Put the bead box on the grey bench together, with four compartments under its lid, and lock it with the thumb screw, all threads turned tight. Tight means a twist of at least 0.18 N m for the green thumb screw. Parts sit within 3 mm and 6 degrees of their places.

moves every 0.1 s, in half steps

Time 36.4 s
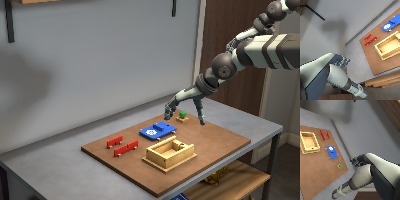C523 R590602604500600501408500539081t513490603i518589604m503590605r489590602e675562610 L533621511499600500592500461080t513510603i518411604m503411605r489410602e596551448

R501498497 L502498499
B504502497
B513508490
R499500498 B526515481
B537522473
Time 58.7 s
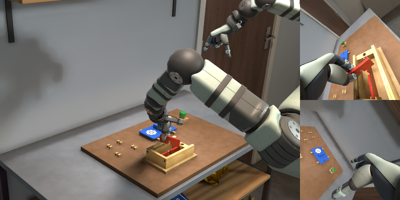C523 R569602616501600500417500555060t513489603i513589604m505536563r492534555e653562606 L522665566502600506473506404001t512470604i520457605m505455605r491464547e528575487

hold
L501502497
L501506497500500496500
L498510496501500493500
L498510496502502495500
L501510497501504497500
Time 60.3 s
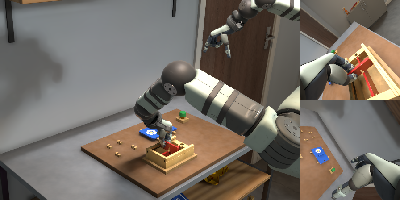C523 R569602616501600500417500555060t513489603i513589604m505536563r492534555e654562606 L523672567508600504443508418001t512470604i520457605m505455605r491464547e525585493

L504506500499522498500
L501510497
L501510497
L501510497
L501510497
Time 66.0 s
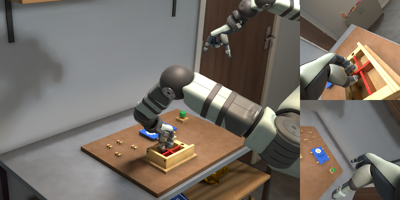C523 R569602616501600500417500555060t513489603i513589604m505536563r492534555e654562606 L523675567508599508441511420016t513475604i520446606m505447606r492466555e524587493

L521478476501500502500
L530488468501500502500
L528500469
L521508476
L514508486
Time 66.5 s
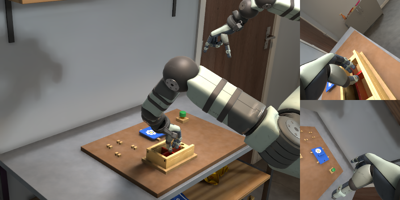C523 R569602616501600500417500555060t513489603i513589604m505536563r492534555e654562606 L529673561506599509441511420016t513475604i520446606m505447606r492466555e525581489

hold
hold
hold
hold
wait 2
L500500500
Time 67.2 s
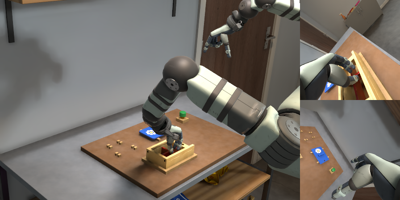C523 R569602616501600500417500555060t513489603i513589604m505536563r492534555e653562606 L530673560507599508441511420016t513475604i520446606m505447606r492466555e525581489

hold
hold
hold
R490514497t500503501i500492501 L503498497t500499500i500501500m501501500
R475532497500502500500t500507501i500491501 L503496497
R455558497500506500500t500510501i500492501
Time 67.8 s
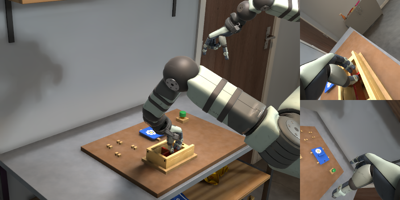C523 R567604616501600500417500555056t513491604i513584605m505536563r492534555e651562606 L530673560507599508440511420015t513475604i520447606m505447606r492466555e525581489

R440576496500508500500t500505501i500493501 L499492498
R434586497500508500500t500515502i501481500m500500498r500500498 L499478498
R434586497501506502500t500501500i500499500m500501500r500499500 L496460495
R434586497501506502500t500503500i500499500r500500501 L480444482499502503500
R436586496501508502500t500497499i500509500m500500501r500500501 L460436465497506503500
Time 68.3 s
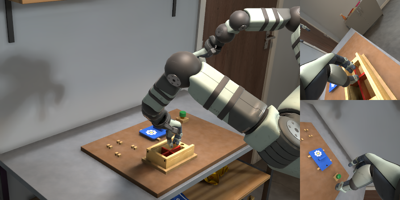C523 R549626616501600500421500561039t513503605i513572606m505537562r492533555e635566608 L528666559506599508440510421014t513474604i520447605m506448606r492466555e527576486

R434588497500508500500e413536503 L437452448495508504500
R431588496500506500500t500498499i500504499 L422474437495510504500
R431588496501506502500 L414486434495510504500
R434586497501508502500 L416488433494512507500
R436586498501508502500 L425488438494510507500
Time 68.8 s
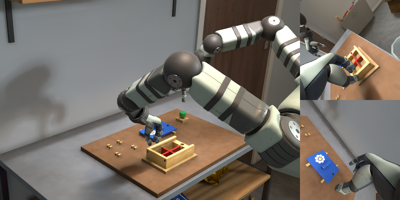C523 R531650615501600500425501566043t513501604i513577605m505537563r492534556e613576607 L508658544502600504433504426014t513474604i520447605m506448606r492466555e525574478

R439586499501506502500 L434490445495510504500
R445582499501506502500 L450492458495506504500
R456576499 L467496472497504503500
R476560499501502502500 L487496488
R492540501
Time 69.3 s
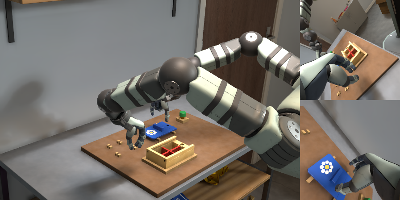C523 R518670615500600500428500569043t513501604i513577605m505537563r492534556e597589602 L496657534500600501429500429014t513474604i520447605m506448605r492466555e523577475

R501518502500502500500
hold
hold
hold
hold
hold
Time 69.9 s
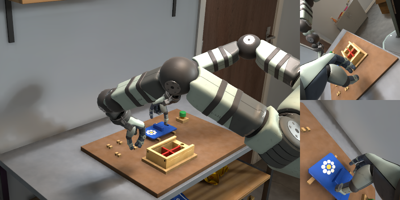C523 R518673615500600500428500570043t513501604i513577605m505537563r492534556e596591602 L496657534500600501429500429014t513474604i520447605m506448605r492466555e523577475

R506498498 L504498500
hold
R504496500
hold
hold
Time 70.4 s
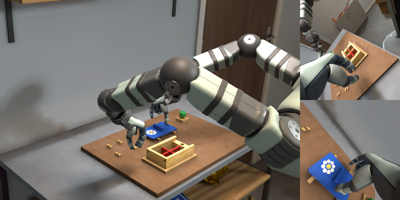C523 R518672615500600500428500570043t513501604i513577605m505537563r492534556e596590602 L496657534500600501429500429014t513474604i520447605m506448605r492466555e523577475

R502516499t500502500i500497500e494520502
R500532500t500505500i500493500
R501538502t500505500
R503532501501498502500t500505500i500494500
R502518499t500504500i500494500
